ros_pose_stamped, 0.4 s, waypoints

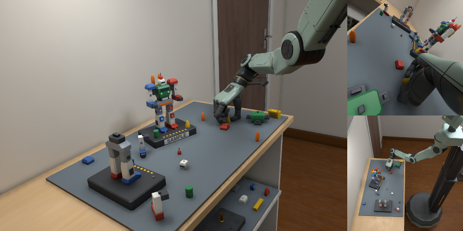R 562 -237 7, 3 6 -100, 44 89 6, 14, tips 22 32 129, 24 77 130, 8 52 89, -13 48 80. Base. Camera 34 723 476, 60 -71 -36, -78 -62 -8
pose: {position: {x: 0.5622, y: -0.2371, z: 0.0068}, orientation: {x: 0.228, y: 0.973, z: 0.031, w: 0.007}}
gripper: {position: 0.0136}
thumb: {thumb_x: 0.0224, thumb_y: 0.0317, thumb_z: 0.1288}
index: {index_x: 0.0238, index_y: 0.0766, index_z: 0.1302}
middle: {middle_x: 0.0082, middle_y: 0.0522, middle_z: 0.0892}
ring: {ring_x: -0.0135, ring_y: 0.0484, ring_z: 0.0797}
base: {forward: 0.0000, left: 0.0000, turn_left: 0.000}

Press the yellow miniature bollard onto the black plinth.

pose: {position: {x: 0.5621, y: -0.2369, z: 0.0063}, orientation: {x: 0.228, y: 0.973, z: 0.031, w: 0.007}}
gripper: {position: 0.0048}
thumb: {thumb_x: 0.0224, thumb_y: 0.0366, thumb_z: 0.1288}
index: {index_x: 0.0248, index_y: 0.0693, index_z: 0.1303}
middle: {middle_x: 0.0082, middle_y: 0.0525, middle_z: 0.0890}
ring: {ring_x: -0.0135, ring_y: 0.0483, ring_z: 0.0798}
